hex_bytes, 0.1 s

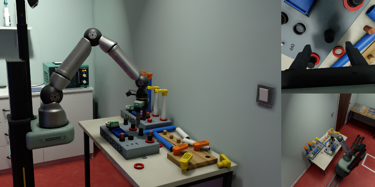R 14 511 1562, 0 100 1, 42 0 91, 70. Base. Camera 662, 0 22 98, 100 -2 0

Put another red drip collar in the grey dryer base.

74583682F80880F71C5CC800800800
